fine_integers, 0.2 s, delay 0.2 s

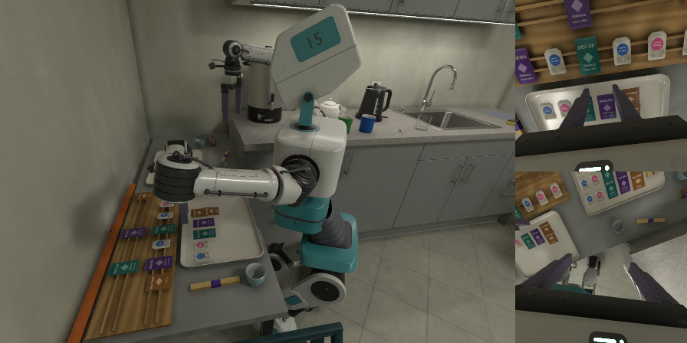R 404 -175 331, 0 0 -100, 0 -100 0, 128. L 432 203 56, 0 0 -100, 51 -86 0, 50. Base. Camera -18 832 650, 25 -84 -48, -95 -31 5
40406,-17515,33104,-31403,9,-21,12800,43199,20304,5649,30264,8287,-24,5030,0,0,0

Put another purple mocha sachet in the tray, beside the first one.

40430,-17508,33091,-31406,10,-8,12800,51124,26314,5595,30265,8295,22,6181,-16,3,0
